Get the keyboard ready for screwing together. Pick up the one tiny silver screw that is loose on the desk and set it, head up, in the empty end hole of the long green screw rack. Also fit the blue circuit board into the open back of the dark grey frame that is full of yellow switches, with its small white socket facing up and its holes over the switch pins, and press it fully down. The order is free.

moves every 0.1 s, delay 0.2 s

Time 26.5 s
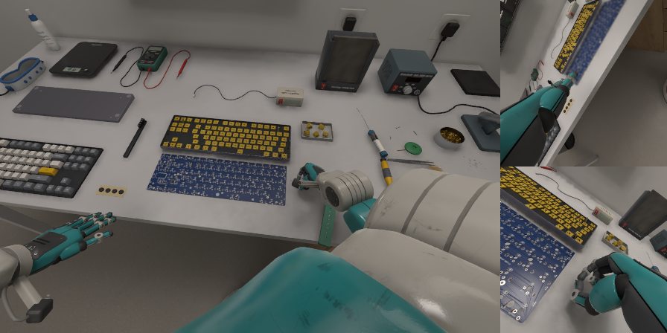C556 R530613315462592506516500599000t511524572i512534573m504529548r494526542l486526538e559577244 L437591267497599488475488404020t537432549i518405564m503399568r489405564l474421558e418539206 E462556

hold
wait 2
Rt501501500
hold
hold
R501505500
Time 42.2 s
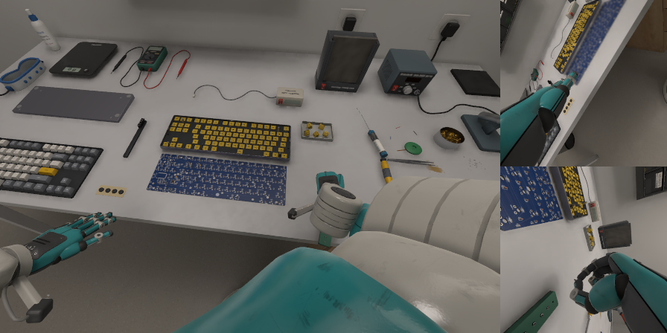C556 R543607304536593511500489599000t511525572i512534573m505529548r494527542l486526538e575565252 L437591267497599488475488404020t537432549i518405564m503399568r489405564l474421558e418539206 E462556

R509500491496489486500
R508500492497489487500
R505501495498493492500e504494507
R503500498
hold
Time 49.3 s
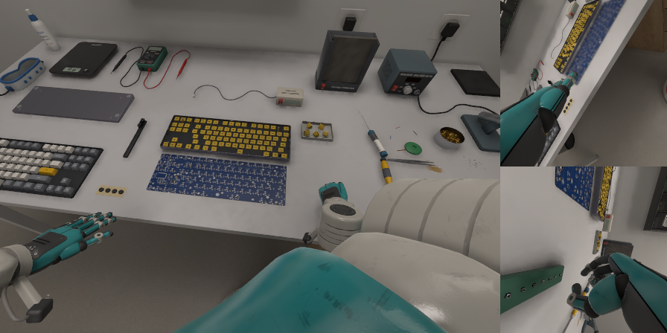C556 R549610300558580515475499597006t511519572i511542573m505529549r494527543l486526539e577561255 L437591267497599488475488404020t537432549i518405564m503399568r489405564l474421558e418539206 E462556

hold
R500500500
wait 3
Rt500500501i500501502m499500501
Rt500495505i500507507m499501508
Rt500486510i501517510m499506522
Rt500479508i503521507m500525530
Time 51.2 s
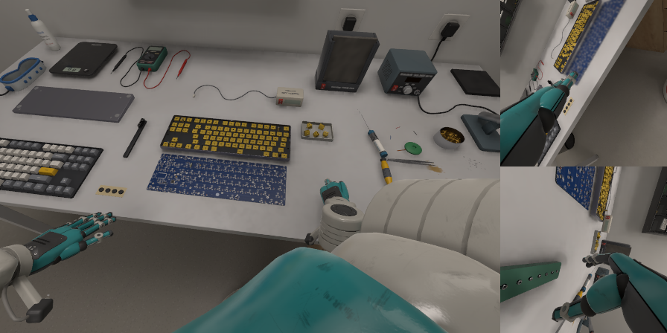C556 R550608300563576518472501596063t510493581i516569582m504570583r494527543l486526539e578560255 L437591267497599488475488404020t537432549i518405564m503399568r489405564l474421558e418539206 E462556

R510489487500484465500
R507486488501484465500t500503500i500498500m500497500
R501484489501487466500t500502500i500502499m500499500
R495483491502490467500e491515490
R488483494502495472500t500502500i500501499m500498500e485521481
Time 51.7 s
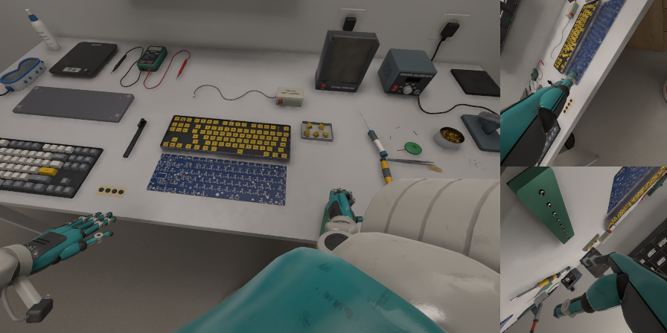C556 R555602295587531538454524585059t510496582i515564584m504566583r494527543l486526539e578559258 L437591267497599488475488404020t537432549i518405564m503399568r489405564l474421558e418539206 E462556

R482483498503499479500t500504500i500500499m500496500e479525478
R475485503502503486500e472529481
R470487507501506492500t499503500m500496500e463531484
R464488511499506499500i501503499e454532486
R460489515498505504500i501501499m500499500e446530489
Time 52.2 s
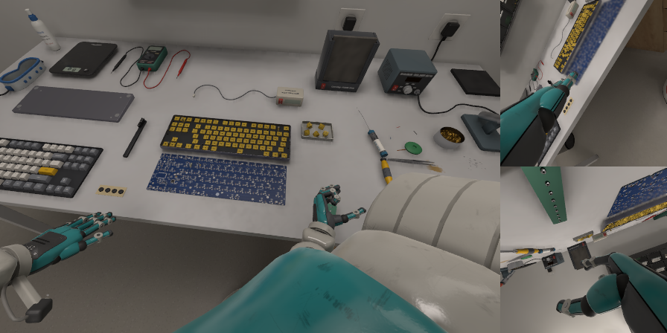C556 R546593294591494541464538585052t510500582i515562584m504562583r494527543l486526539e570570250 L437591267497599488475488404020t537432549i518405564m503399568r489405564l474421558e418539206 E462556

R455489517495502507500t500502500i500506498e445525501
R451488518493497509500t500504500i500504499m500496500
R448487518492491508500i500496498
R446487516491485505500t500504500i500494499m500495500
R446489510490479500500i500493499
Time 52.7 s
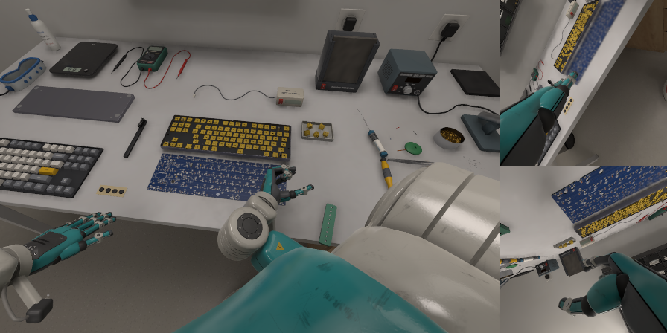C556 R522587302592506539462541583048t510503582i515564584m504559583r494527543l486526539e543584248 L437591267497599488475488404020t537432549i518405564m503399568r489405564l474421558e418539206 E462556

R448492504491474494500t500503500i500505500
R454498497492471487500i500497500m500498500
R460504490493469481500i500499500m500499500e493500510
R469512484494470477500t500502500i500499499m500498500e502500508
R477518480495471475500t500503500i500497500m500498500
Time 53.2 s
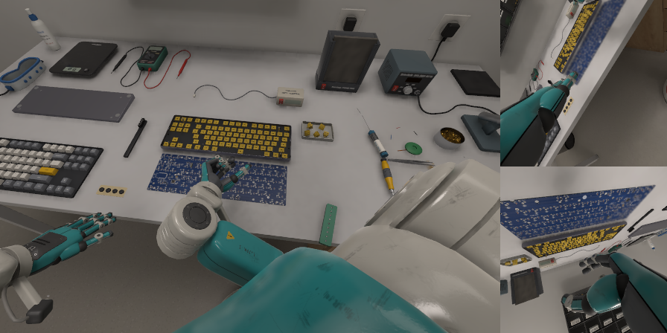C556 R494583306569507572439559552038t510507582i515558583m504554583r494527543l486526539e527586254 L438591267497599488475488404020t537432549i518405564m503399568r489405564l474421558e418539205 E462556

R484523476495472474500t500502500i500496500m500498500
R489526472496473473500t500502500i500495500m500498500
R494529469497473473500i500496500e515501500
R498529469497475475500t500502500i500500499e514500507
R501519480498484484500t501500500i501500500e507500513
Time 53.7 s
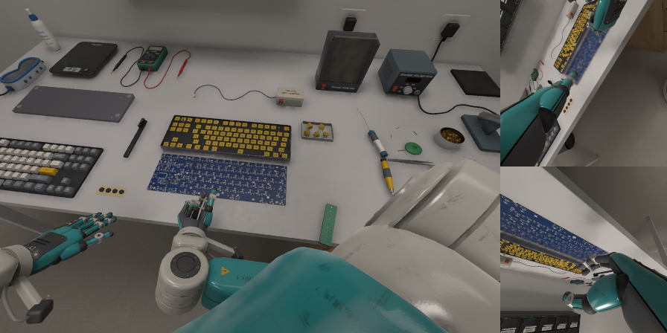C556 R482594294522492597456588517032t510510582i515553583m504552583r494527543l486526539e531586255 L438591267497599488475488404020t537432549i518405564m503399568r489405564l474421558e418539205 E462556

Rt501500500i500499500e500499515
R502504495499496496500t500502500i500499500m500499500e499499513
R505515481498487487500e506499507
R508523471498481482500i500499500e506499508
R507516480499487487500t500499500e499498515
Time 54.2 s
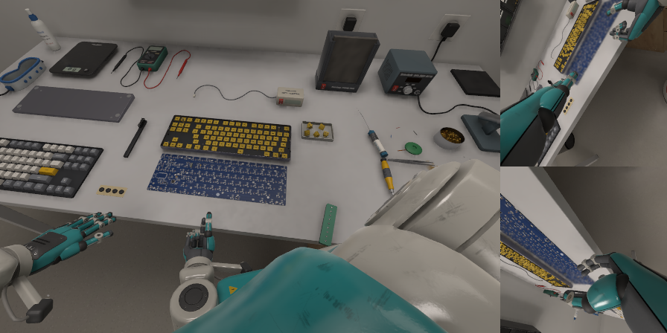C556 R481602286497493600476597506029t510512582i516551583m504551583r494527543l486526539e534586260 L438591267497599488475488404020t537432549i518405564m503399568r489405564l474421558e418539205 E462556

R503505494t500499500i500499500e492497520
Ri500499500e489497520
R502503496499497498500i500499500m500499500
R506509487498492492500
R507510484499491491500 L505503500498498498500
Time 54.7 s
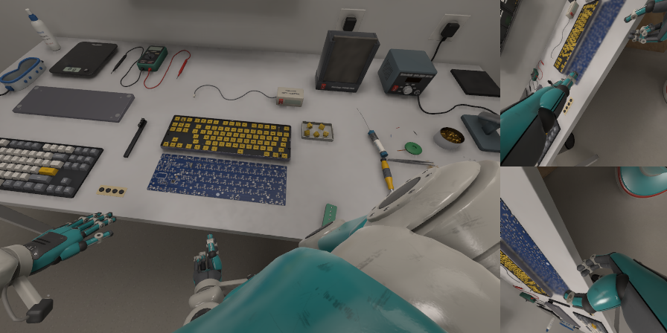C556 R483608279480496598491600502028t510512582i516550583m504550583r494527543l486526539e534585267 L438591267497599488475488404020t537432549i518405564m503399568r489405564l474421558e418539205 E462556

R504506491 L510511503493495493500
L517517512491490486500
L525517524491483480500
L530512534493479476500
L532504541497478474500
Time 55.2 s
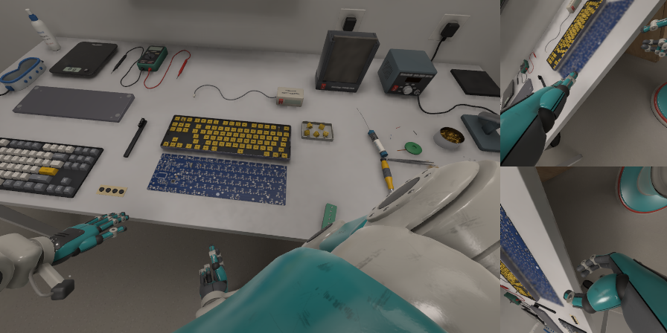C556 R484611274471500596500600500027t510512582i516550583m504549583r494527543l486526539e534585267 L443596270513597480483482403020t537432549i518405564m503399568r489405564l474421558e418542211 E462556

L532498545500478475500
R502500499500499500500 L531495546501479476500
L534496544501484481500
R501499500 L538500541501490487500e524510536
L540506532502499498500
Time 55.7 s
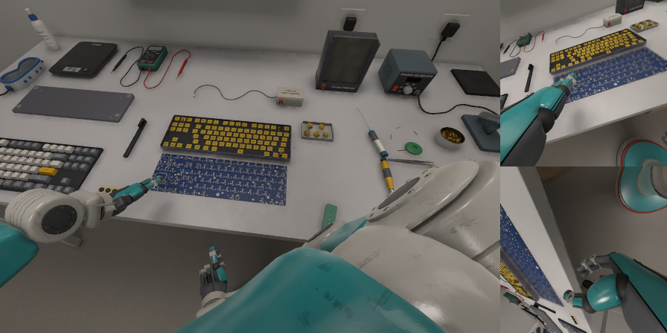C556 R484611274470500595500600500027t510512582i516550583m504549583r494527543l486526539e535585267 L460597293560579490512479403020t537432549i518405564m503399568r489405564l474421558e425551228 E462556

L539514519504510513500
L532518508505518524500
L522517501505521528500
L513515498505521528500
R500500499 L506513497505521529500
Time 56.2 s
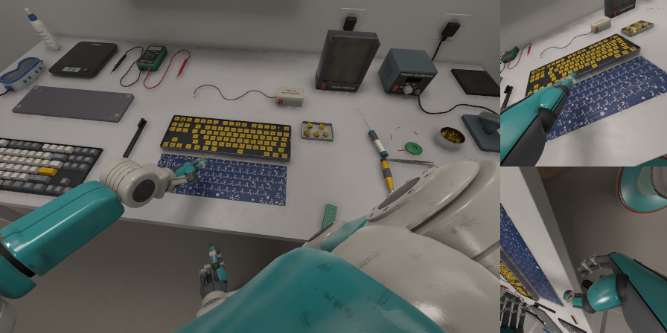C556 R484611274470500595500600500027t510512582i516550583m504549583r494527543l486526539e534585267 L478603305546588487502485401020t537432549i518405564m503399568r489405564l474421558e437554245 E462556

L503510497505519526500
L501506498504514520500
L500503499503509513500
hold
hold
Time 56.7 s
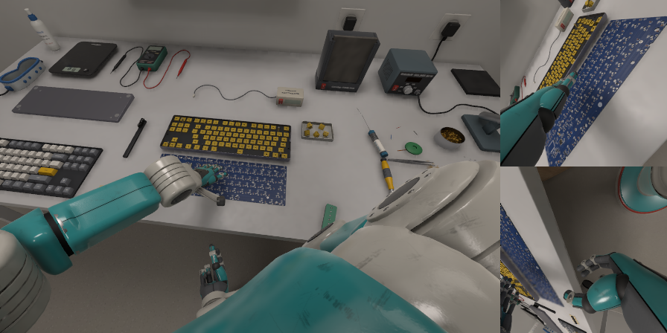C556 R484611274470500595500600500027t510512582i516550583m504549583r494527543l486526539e534585267 L479609305500599488476488404020t537432549i518405564m503399568r489405564l474421558e445552252 E462556

hold
hold
R500507499 L501510498
R500514499 L501519498
R500517499 L500521497
R501516499 L499518497
